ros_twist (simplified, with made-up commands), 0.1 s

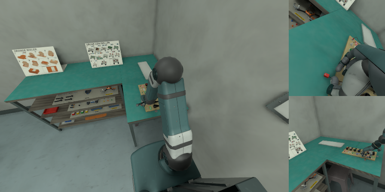R 534 36 24, 3 7 -100, 100 -6 3, 6, tips 17 32 107, 18 62 108, 6 44 74. Base. Head -14 49. Camera 15 154 746, 64 -16 -75, -25 -97 0

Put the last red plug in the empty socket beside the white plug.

twist: {linear: {x: 0.013, y: 0.025, z: -0.081}, angular: {x: 0.19, y: 0.01, z: -0.13}}
gripper: {position: 0.006}
thumb: {thumb_x: 0.000, thumb_y: 0.000, thumb_z: 0.000}
index: {index_x: 0.000, index_y: 0.000, index_z: 0.000}
middle: {middle_x: 0.000, middle_y: 0.000, middle_z: 0.000}
cmd_vel: {linear: {x: 0.000, y: 0.000}, angular: {z: 0.00}}
head: {pan: 0.00, tilt: 0.00}
